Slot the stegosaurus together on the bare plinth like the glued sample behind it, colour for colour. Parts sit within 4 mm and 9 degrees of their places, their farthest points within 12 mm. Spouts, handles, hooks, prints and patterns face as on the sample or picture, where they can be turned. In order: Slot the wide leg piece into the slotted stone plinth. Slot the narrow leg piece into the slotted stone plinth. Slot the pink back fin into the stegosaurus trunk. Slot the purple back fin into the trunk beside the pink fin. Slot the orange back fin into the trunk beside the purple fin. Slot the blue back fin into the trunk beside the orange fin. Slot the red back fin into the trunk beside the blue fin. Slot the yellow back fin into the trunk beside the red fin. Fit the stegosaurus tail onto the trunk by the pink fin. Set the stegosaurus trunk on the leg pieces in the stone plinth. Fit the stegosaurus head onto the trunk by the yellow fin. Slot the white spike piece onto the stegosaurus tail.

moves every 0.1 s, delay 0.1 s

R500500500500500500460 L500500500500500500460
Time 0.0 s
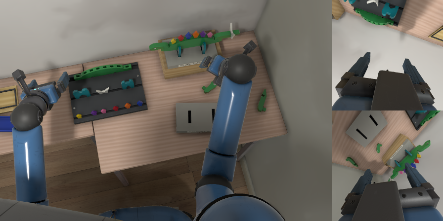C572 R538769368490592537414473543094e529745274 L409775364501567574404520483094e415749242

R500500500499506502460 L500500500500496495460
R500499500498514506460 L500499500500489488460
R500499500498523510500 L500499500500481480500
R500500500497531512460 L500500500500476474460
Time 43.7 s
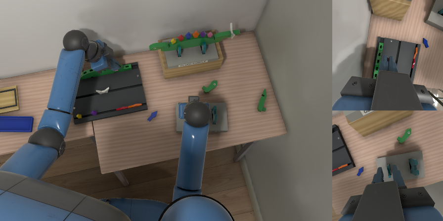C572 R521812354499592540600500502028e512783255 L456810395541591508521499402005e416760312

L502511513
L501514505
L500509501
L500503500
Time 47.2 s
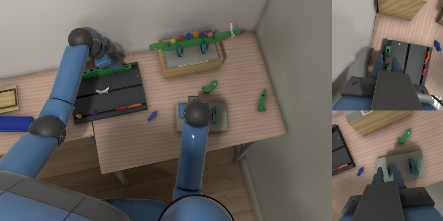C572 R521812355499592540600500502028e512783255 L456817399542591509521500402026e416756316

L491481481500501500500
L486487470
L482494461
L478499455500501501500
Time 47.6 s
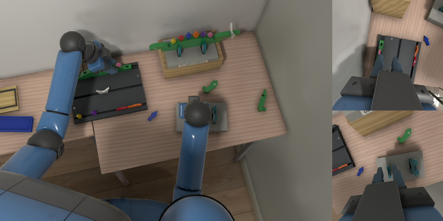C572 R521812355499592540600500502028e512783255 L452810389541591509521500402026e414764308

L477502452
L477505451499501501500
L478507452
L480510457
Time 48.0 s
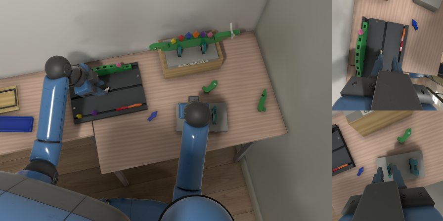C572 R521812354499592540600500502028e512783255 L441811366540591508520500402026e407778284

L483513464499501501500
L489517477
L495518488
L498512495
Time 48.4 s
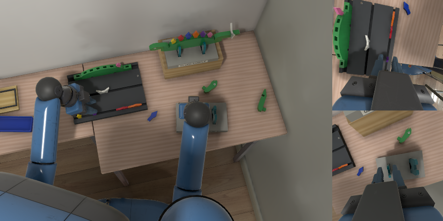C572 R521812354499592540600500502028e512783255 L436817355539592508519500402026e406781274

hold
hold
hold
L500510500500499500500
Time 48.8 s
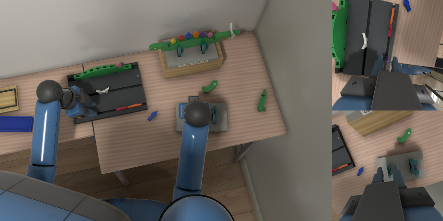C572 R521812354499592540600500502028e512783255 L435819354539592507519500402026e405781272

L500521501500498500500
L500521500500498500500
L500515500501499500473
L500508500
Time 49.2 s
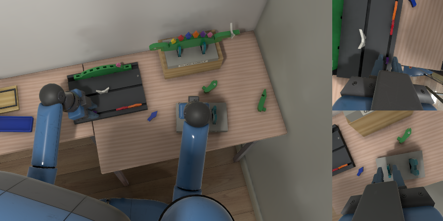C572 R521812354499592540600500502028e512783255 L435827355539592509521500402026e405781270

L500503499
hold
L500500500
hold
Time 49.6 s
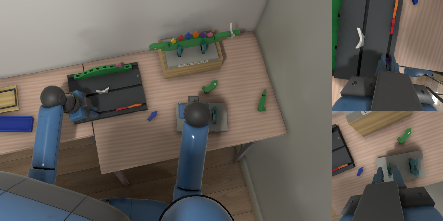C572 R521812354499592540600500502028e512783255 L435828354539592509521501402006e405781270

hold
hold
hold
L500490501
L501479503
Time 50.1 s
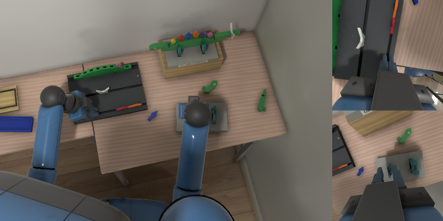C572 R521812354499592540600500502028e512783255 L435826355539592509521501402005e405781270

L504475513
L508476524
L512478535
L515481542
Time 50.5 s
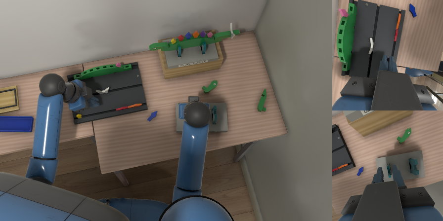C572 R521812354499592540600500502028e512783255 L439816364539592509521500402005e407778282

L516483545
L515485545
L515488545
L515490543
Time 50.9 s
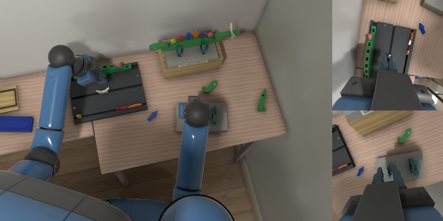C572 R521812355499592540600500502028e512783255 L445810382539592508521500402005e410772297

L512496536
L509503527
L505510516
L502514507
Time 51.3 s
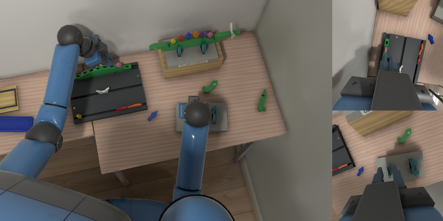C572 R521812355499592540600500502028e512783255 L450811397539592508521500402005e414759313

L501510502
L500503500
hold
hold
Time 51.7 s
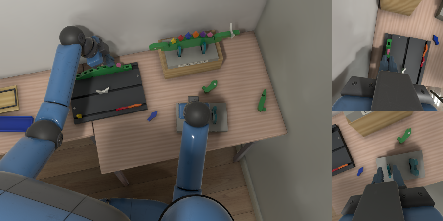C572 R521812354499592540600500502028e512783255 L450813398539592509521500402005e414759314

hold
L500502500
L501504500
L501504500
L500504500
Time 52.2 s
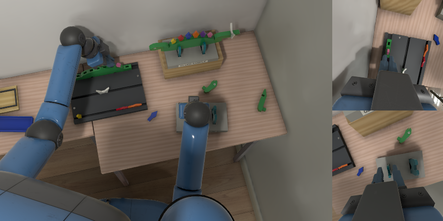C572 R521812354499592540600500502028e512783255 L450815398539592509521500402005e414759314

L500504500
L500505499499500500500
L500505499
L500505500
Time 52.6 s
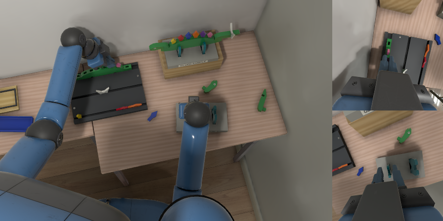C572 R521812354499592540600500502028e512783255 L450817398539592508521500402005e414759314

L500505500
L500505500
L500505500
L500505500
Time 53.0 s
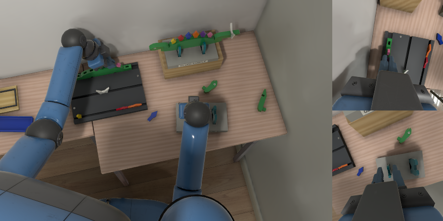C572 R521812354499592540600500502028e512783255 L450818398539592508521500402005e414758315

hold
hold
hold
L500503499500500500521
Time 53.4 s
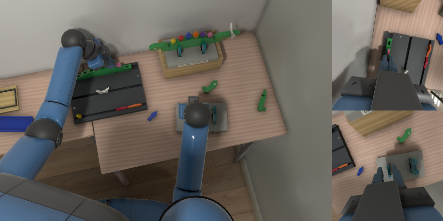C572 R521812354499592540600500502028e512783255 L450818398540591508521500402005e414758315

L500501499
hold
L500500500
hold
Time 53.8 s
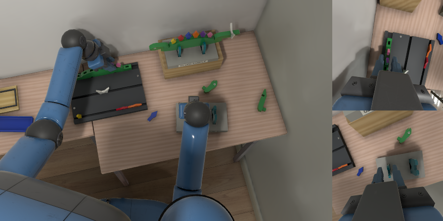C572 R521812355499592540600500502028e512783255 L450819398540591508521500402026e414759314

hold
hold
hold
L500489500
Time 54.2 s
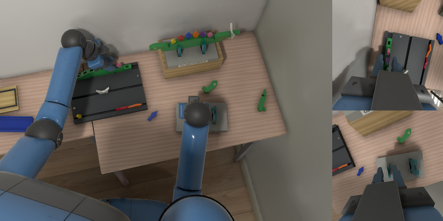C572 R521812354499592540600500502028e512783255 L450819398540591508521500402026e414759314

L501478500500500501500
L504475500498500507500
L508478499497500513500
L516489493496500516500
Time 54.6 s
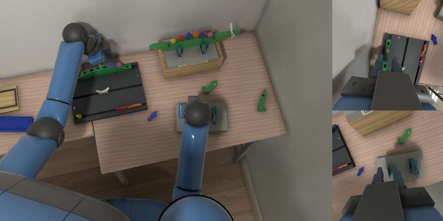C572 R521812354499592540600500502028e512783255 L451810398533594507521500402026e415758315

L524500486495500517500
L525508480495500518500
L523511476496500518500
L521514471496500518500
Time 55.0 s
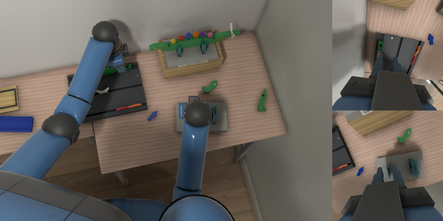C572 R521812355499592540600500502028e512783255 L461811391507600500522498402026e426753317

L519515469496500518500
L517517465497500518500
L514518463497500517500
L510517463497500516500
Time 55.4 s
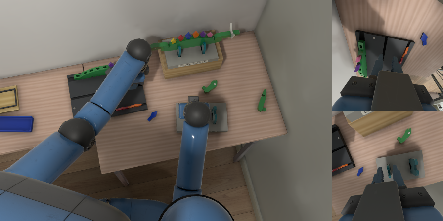C572 R521812354499592540600500502028e512783255 L469818377479598495522499402026e438751313

L506515467497500514500
L502513474498501510500
L500511484499501506500
L500507492499500503500
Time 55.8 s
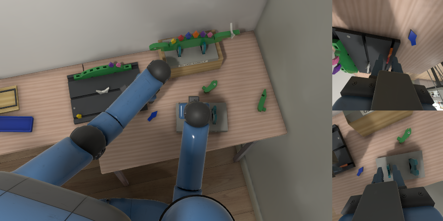C572 R521812354499592540600500502028e512783255 L471825363461592492521500402026e446751307

hold
hold
hold
L500504501
L501509501
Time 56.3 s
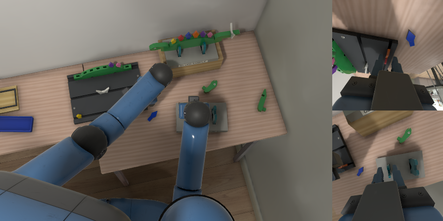C572 R521812355499592540600500502028e512783255 L472826363460591491522500402026e447751308

L501509500
L500507500500500500474
L500504500
L500502500
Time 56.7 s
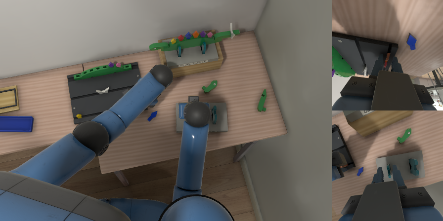C572 R521812354499592540600500502028e512783255 L472829363460591491522500402026e449747310

hold
hold
hold
hold
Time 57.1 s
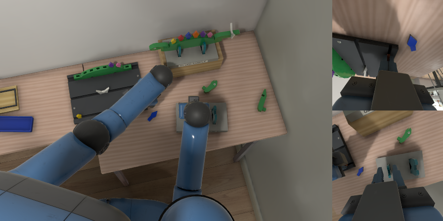C572 R521812354499592540600500502028e512783255 L472830363460591491522500402005e449746310

hold
L501499500501500496500
L502497501502500492500
L502495500503500488500
L503494501503500485500
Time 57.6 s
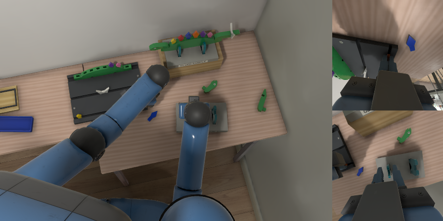C572 R521812354499592540600500502028e512783255 L473829363470595493521500402005e443756305

L503496501503500483500
L504497501504500483500
L503498500504500483500
L503497500504500483500
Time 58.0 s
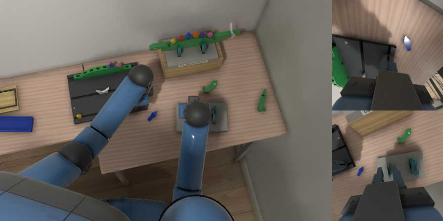C572 R521812354499592540600500502028e512783255 L474827363493600498521500402005e435764299

L502498501504500483500
L502498500503500483500
L501498500503500483500
L500498500504500483500
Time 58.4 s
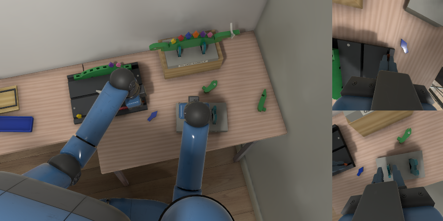C572 R521812354499592540600500502028e512783255 L475826364522597504521500402005e424772291

L500499500504500483500
L500499500503500483500
L500499500503500483500
L500499500504500483500
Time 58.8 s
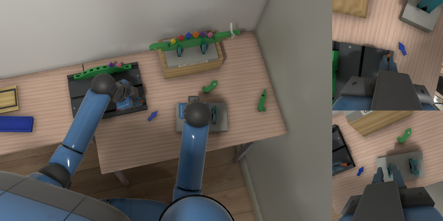C572 R521812354499592540600500502028e512783255 L475826364544590509521499402005e418776286

L499500500504500483500
L498500499504500483500
L498501499504500483500
L498502499503500483500
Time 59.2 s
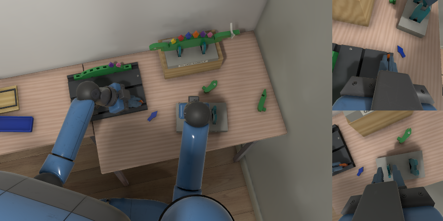C572 R521812354499592540600500502028e512783255 L475826363565574514521500402005e412779280

L498502500503500487500
L498502500502499492500
L499501500501499496500
hold
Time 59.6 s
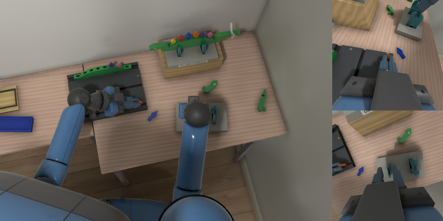C572 R521812354499592540600500502028e512783255 L474826363577561517522500402005e409780276

hold
L500500500500500500521
hold
hold
hold
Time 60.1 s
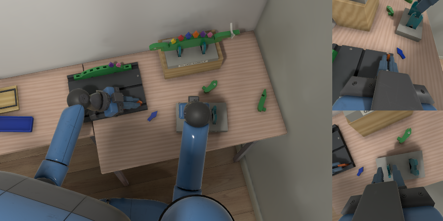C572 R521812354499592540600500502028e512783255 L474827363577561517522500402015e409780276

hold
hold
hold
hold
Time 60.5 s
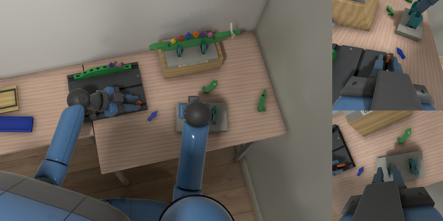C572 R521812354499592540600500502028e512783255 L474827363577561517522500402026e409780276

L501498500498501506500
L502497500497500513500
L503496500497500515500
L502496499497500514500
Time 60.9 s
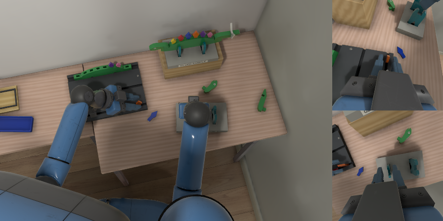C572 R521812354499592540600500502028e512783255 L474826363569571515522500402026e411779278

L502496500497500514500
L502495501497500514500
L501495500497500514500
L501496500497500513500
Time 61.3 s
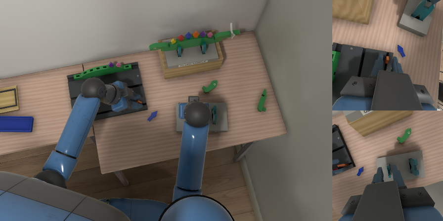C572 R521812354499592540600500502028e512783255 L475824364550586511522500402026e416777283

L501498500498500508500
hold
hold
L500499499500500500500
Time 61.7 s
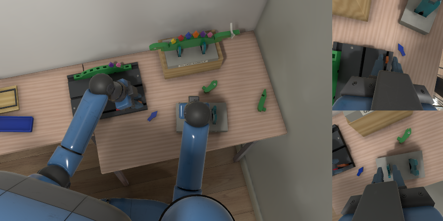C572 R521812354499592540600500502028e512783255 L475823364544589510522500402026e418776285

hold
L500500500
L500503500
L500506500
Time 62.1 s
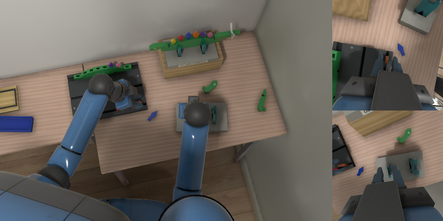C572 R521812354499592540600500502028e512783255 L475823363544589510522500402026e418776285

L500510500
L500511500500500500473
L500508500
L500503500
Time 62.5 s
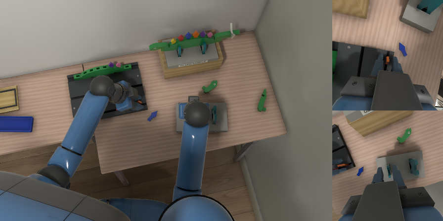C572 R521812354499592540600500502028e512783255 L475828364544589510522500402026e418776285

hold
hold
hold
hold
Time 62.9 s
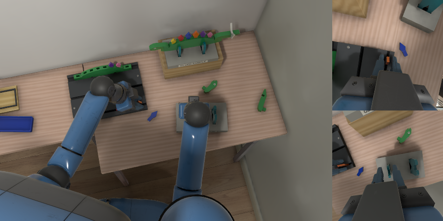C572 R521812354499592540600500502028e512783255 L475828364544589510522500402008e418776285

hold
hold
L499491500499500501500
L496482502497500501500
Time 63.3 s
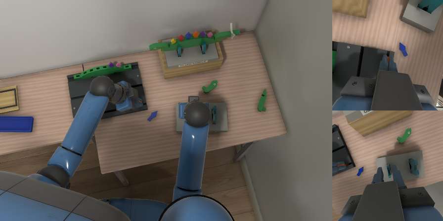C572 R521812354499592540600500502028e512783255 L475828363543590509522499402005e418776285

L487480508494500502500
L476483514491499504500
L468484519489499504500
L463484522490499504500
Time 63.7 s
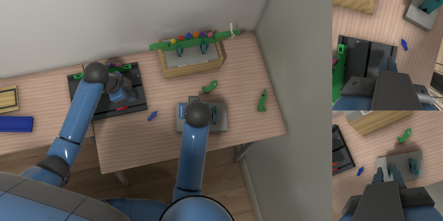C572 R521812354499592540600500502028e512783255 L466819369539592498523488403005e417772295

L463483524
L465482527
L470484532504500499500
L475487536508501497500
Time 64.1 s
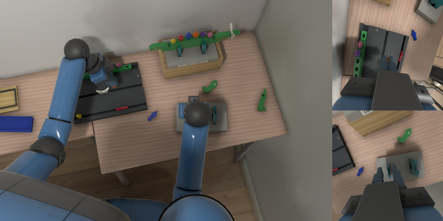C572 R521812354499592540600500502028e512783255 L450811382538592496524486404005e413766306

L481493536510501497500
L486498532510501497500
L492505522508501497500
L496510512505500498500
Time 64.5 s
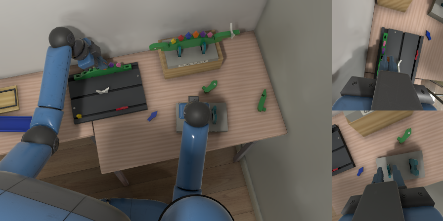C572 R521812355499592540600500502028e512783255 L444810394542590506521497402005e410762311

L499508505
L500502501501500500500
hold
hold
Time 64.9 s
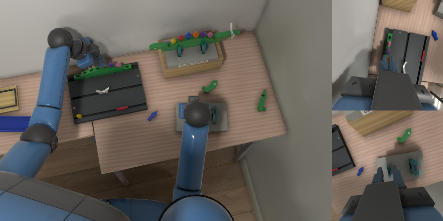C572 R521812354499592540600500502028e512783255 L443812396543590510521500402005e410762311

hold
L501502500
L501504500
L500505500
L500505500
